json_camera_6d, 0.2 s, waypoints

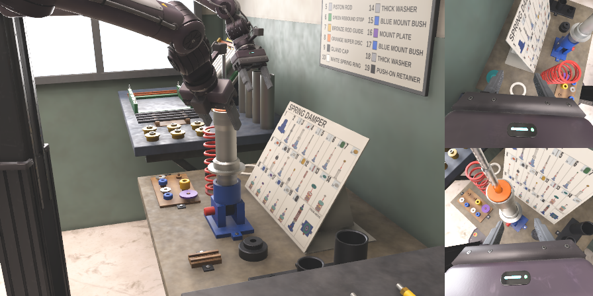R -1 -59 1049, 31 60 73, 87 14 -48, 66. L 118 -197 1464, 32 92 -23, -86 18 -48, 66. Base. Camera 575, -3 -95 -31
{"right": {"position": [-0.001, -0.059, 1.049], "rotation": [0.391, -0.786, 0.480, 0.866, 0.137, -0.481], "gripper": 0.066}, "left": {"position": [0.118, -0.197, 1.464], "rotation": [0.397, -0.349, -0.849, -0.860, 0.180, -0.477], "gripper": 0.066}, "base": [0.000, 0.000, 0.000]}

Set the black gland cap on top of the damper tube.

{"right": {"position": [0.013, -0.013, 1.042], "rotation": [0.402, -0.765, 0.503, 0.866, 0.139, -0.481], "gripper": 0.083}, "left": {"position": [0.118, -0.197, 1.465], "rotation": [0.397, -0.349, -0.849, -0.860, 0.180, -0.477], "gripper": 0.066}, "base": [0.000, 0.000, 0.000]}
